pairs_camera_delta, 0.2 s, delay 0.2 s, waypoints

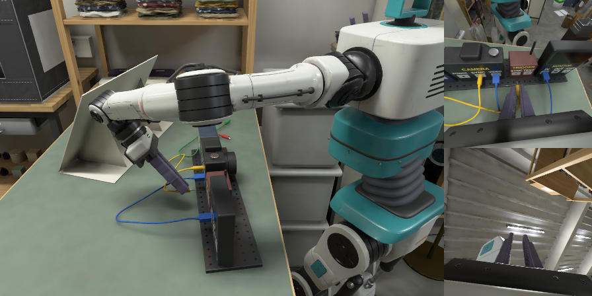R 421 -399 969, -38 -76 -52, -92 25 31, 26. L -99 96 788, 60 72 33, 14 31 -94, 10. Base. Camera 549, 1 -86 -51

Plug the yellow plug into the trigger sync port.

R: position x=+0 y=-1 z=+1 rotation rx=+0.1 ry=+0.3 rz=+0.0 | L: position x=+15 y=+6 z=+4 rotation rx=+0.1 ry=+0.0 rz=+0.0 grip=-10 | base forward=+0 left=+0 turn_left=+0.0
